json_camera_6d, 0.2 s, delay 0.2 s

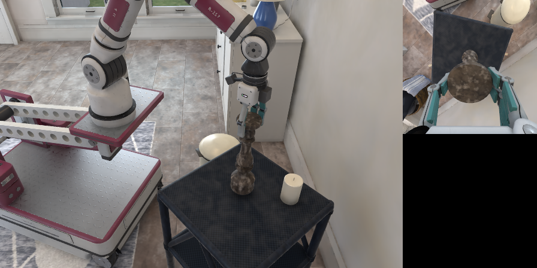R 139 -26 931, 0 78 63, 63 -49 60, 71. Camera 1365, -1 -78 -62
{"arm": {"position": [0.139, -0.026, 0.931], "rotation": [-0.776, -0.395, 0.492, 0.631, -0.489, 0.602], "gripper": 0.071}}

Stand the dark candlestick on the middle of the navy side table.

{"arm": {"position": [0.140, 0.003, 0.927], "rotation": [-0.754, -0.407, 0.516, 0.657, -0.472, 0.588], "gripper": 0.060}}
